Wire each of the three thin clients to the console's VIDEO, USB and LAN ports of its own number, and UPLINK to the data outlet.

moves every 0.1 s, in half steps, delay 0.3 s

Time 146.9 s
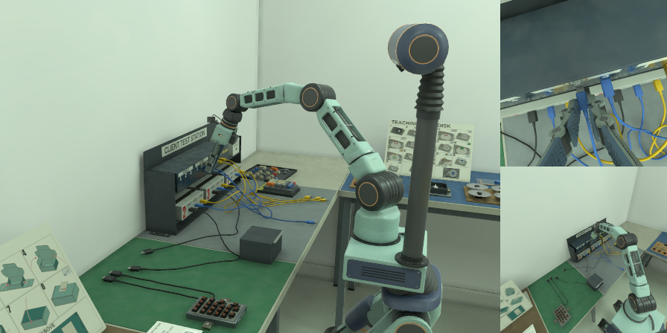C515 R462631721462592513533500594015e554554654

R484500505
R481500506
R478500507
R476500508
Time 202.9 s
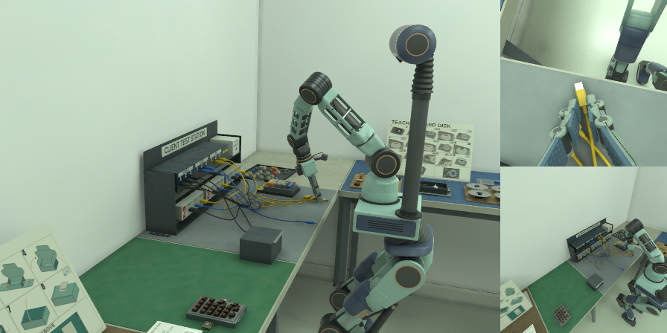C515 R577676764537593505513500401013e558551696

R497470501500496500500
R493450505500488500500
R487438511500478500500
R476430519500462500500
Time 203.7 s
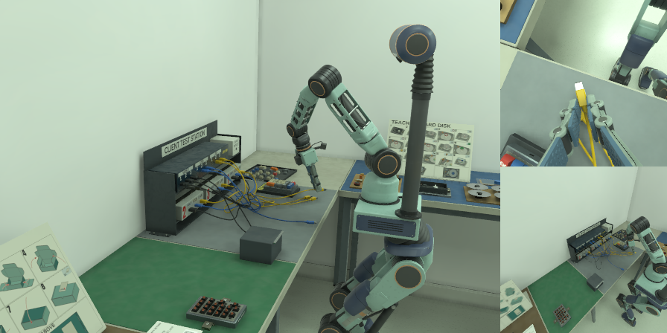C515 R574662766535593512530501405013e567543691

R444456539500438500500
R442460538500438500500
R445464537502438501500
R445468537502436501500
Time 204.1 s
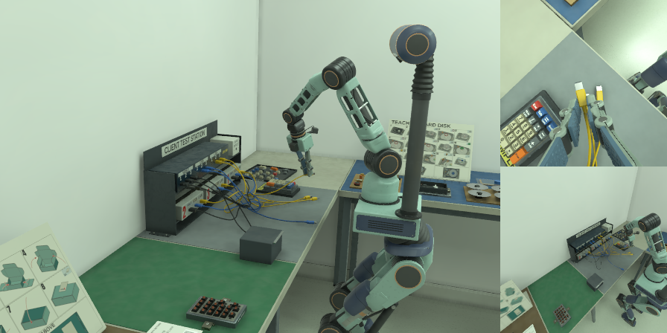C515 R563648773527593526569500428013e577536689

R445472537500438500500
R442474538500438500500
R440476537501438503500
R441478535501436503500
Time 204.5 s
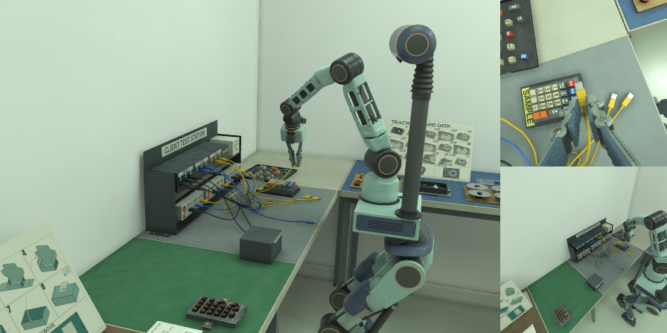C515 R551640782512592536595500468013e584532692

R440480537499436502500
R437482539499436502500
R435484538502436501500
R432486539502436501500
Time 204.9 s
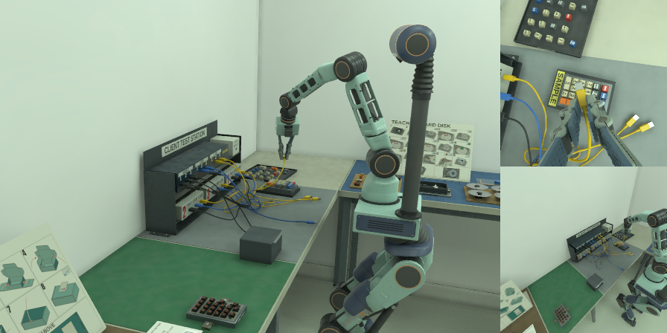C515 R538635789495592538599500514013e588531699

R430488540501436503500
R424492542499436502500
R422496543499438502500
R420504542501444503500
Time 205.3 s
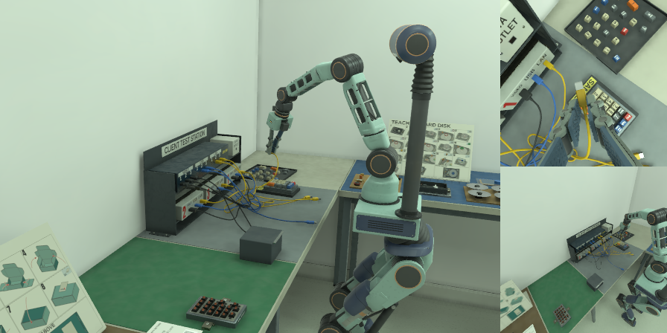C515 R524631798479592532582499557013e586534709

R426508538501452503500
R443510527502468501500
R462510516502484501500
R481506506
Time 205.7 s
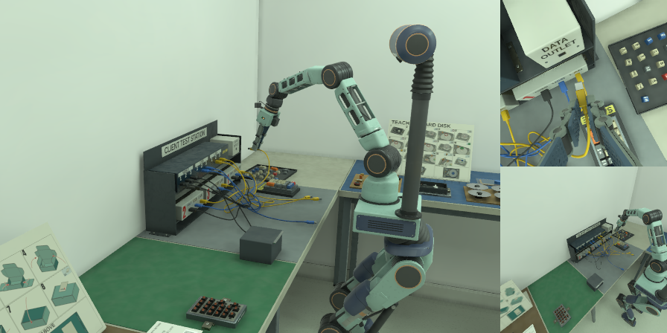C515 R507630807467593518548500588013e580543725

R495502502
hold
hold
hold
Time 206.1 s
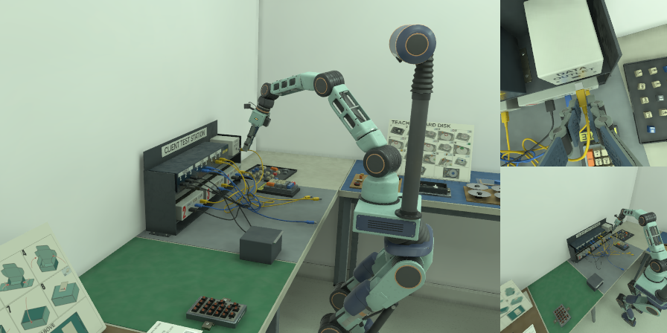C515 R499632811464592513534500594013e576550733

hold
R503500499
hold
hold
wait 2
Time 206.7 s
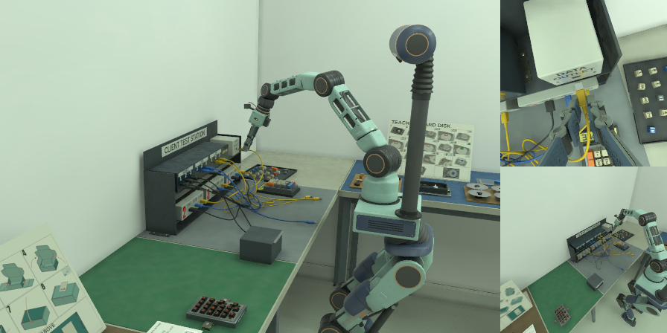C515 R499632811464592513534500594013e576550733

R496500503499496502500
R492500503
R489502503
R488500501500498500500
R490500502
R491500504
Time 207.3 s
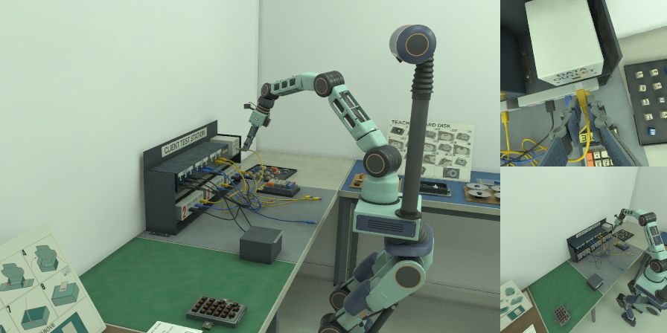C515 R498632812463592512533500594013e576551734

R491500504
R489500503
R487500504
R484500505
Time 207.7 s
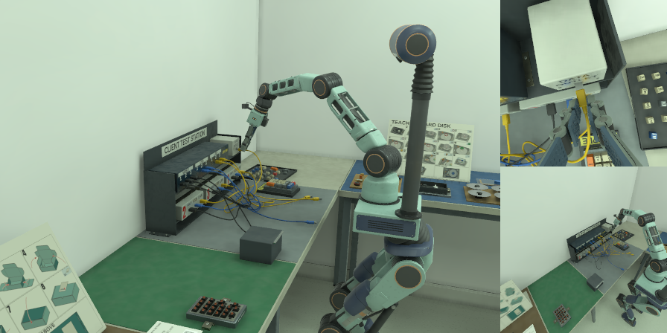C515 R496632812463592512532500595013e575553735

R484500505
R480500508
R478500509
R473500509
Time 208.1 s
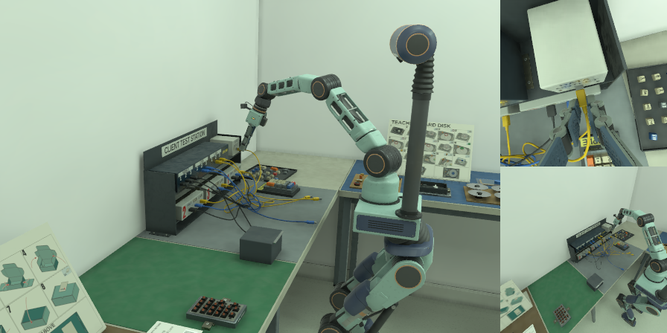C515 R495632813464593512532500595013e573554736

R470498509
R470498509
hold
hold
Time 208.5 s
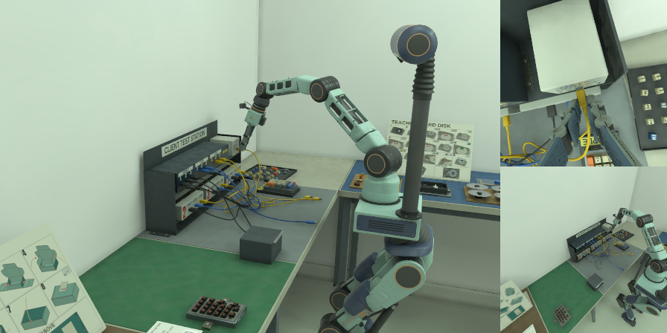C515 R494632813465593511532501595013e572556737

R491500504
R504502500
R507502499
hold
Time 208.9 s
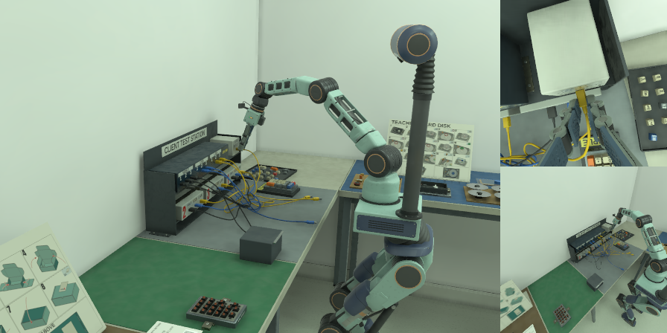C515 R493632813466593511532501595013e571558738

hold
R500500500
hold
hold
hold
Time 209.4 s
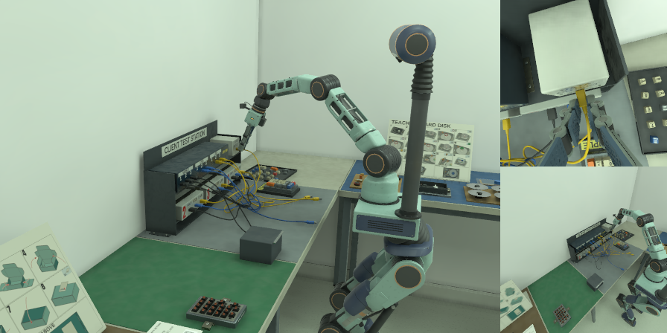C515 R494632813463592512532500595013e573554736

R503500499500500500510
hold
hold
hold
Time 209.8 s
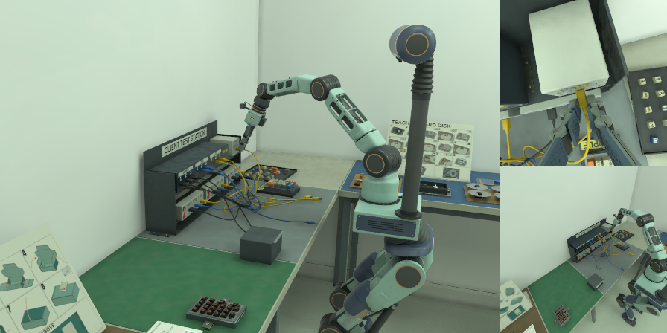C515 R494632813463592512532500595013e573555736

R500498500
R508490497
R519480494
R531470489502506501500
R540466484500514500500
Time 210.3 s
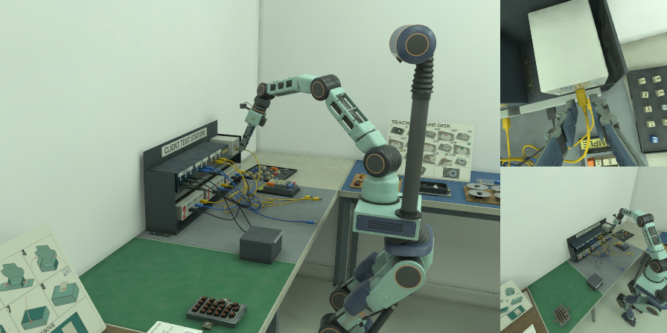C515 R494632813463592512532500595023e573554736

R553468476500528500500
R567476471500542500500
R575486464498554499500
R576498463499560497500
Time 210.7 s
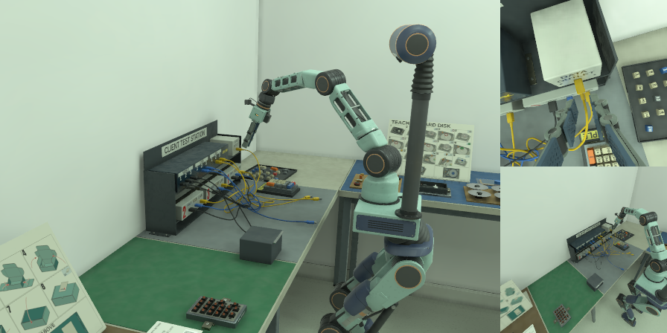C515 R500626811463592514537500593023e578548731

R569512462499562497500
R565518462499564497500
R560522466499564497500
R558526467499564497500
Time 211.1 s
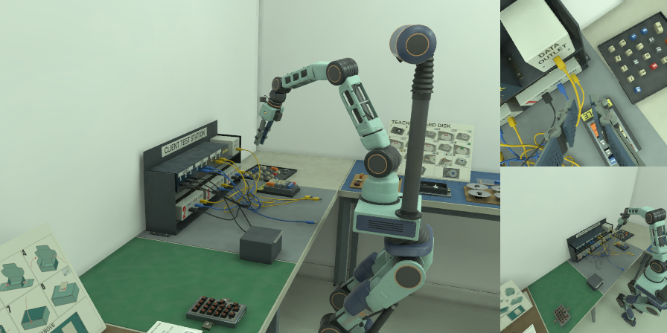C515 R515623804471592527568501573023e586536716

R558530467499564497500
R555530468498564499500
R552532469498564499500
R551534468499564497500
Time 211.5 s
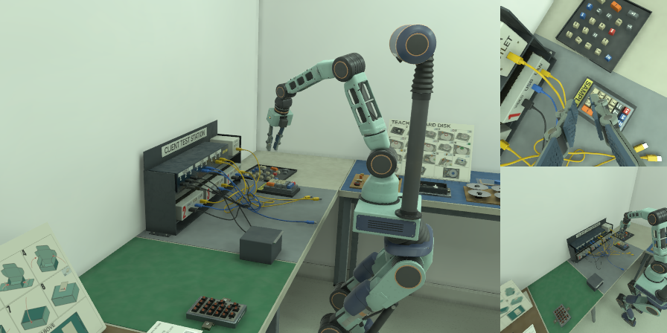C515 R530628795488592537596501528023e588532702

R548536468499564497500e462514474
R548538468498564499500e458518476
R549538467500564500500
R549540467500564500500
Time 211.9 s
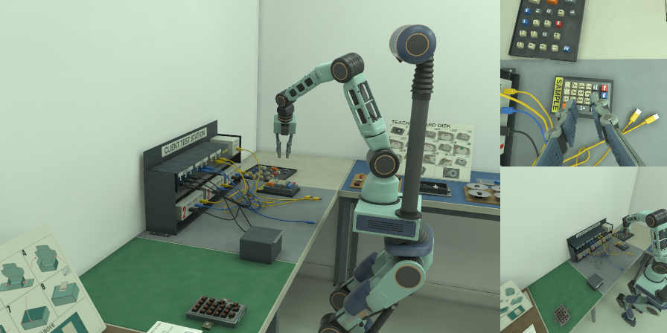C515 R540634789504592538599501488023e585533698

R550544465498564499500
R549546467498562499500
R552550464498562499500
R553552462500564500500
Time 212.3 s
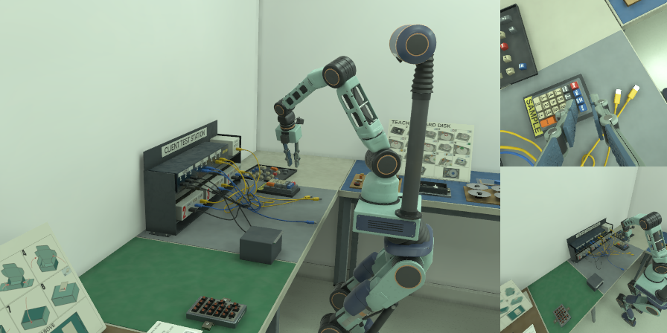C515 R551643782521592532582501443023e576536693

R552556461500560500500
R548556464500552500500
R538548470498538499500
R524536481500524500500
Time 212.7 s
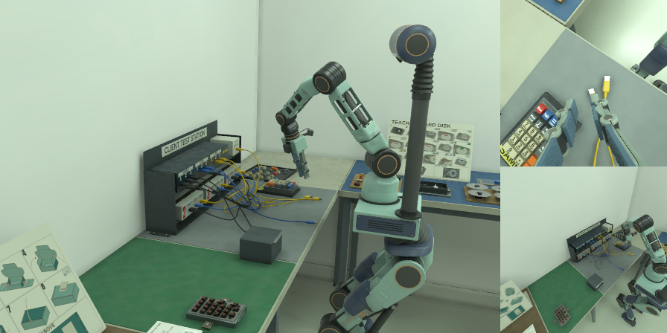C515 R563655773534593516542501409023e566543693

R512520490500512500500
R504506497
hold
hold
